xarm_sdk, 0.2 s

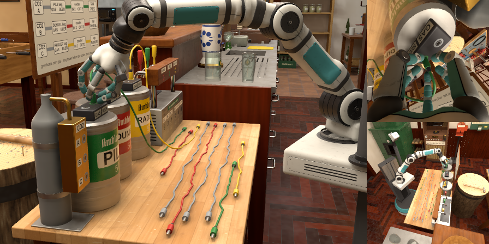R 576 563 311, 53 13 -84, 83 8 55, 36, tips 0 -27 147, 24 -8 147, 15 21 147, -15 20 146, -25 -8 147. Base. Camera -281 1355 547, 56 -79 -27, -82 -58 0
arm.set_servo_cartesian([575.7, 562.7, 310.8, 146.9, -4.1, 97.8])
arm.set_gripper_position(192)
arm.move_thumb(0.0, -27.0, 146.8)
arm.move_index(24.4, -7.8, 146.6)
arm.move_middle(15.2, 20.7, 146.8)
arm.move_ring(-14.8, 20.1, 146.3)
arm.move_little(-24.8, -7.9, 146.7)
base.move(0.0, 0.0, 0.0)

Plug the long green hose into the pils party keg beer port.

arm.set_servo_cartesian([576.6, 562.4, 309.9, 147.0, -4.0, 97.8])
arm.set_gripper_position(228)
arm.move_thumb(0.0, -27.2, 146.5)
arm.move_index(26.3, -8.6, 146.3)
arm.move_middle(16.5, 22.8, 147.4)
arm.move_ring(-18.5, 26.8, 147.1)
arm.move_little(-27.2, -8.4, 147.4)
base.move(0.0, -0.1, 0.0)
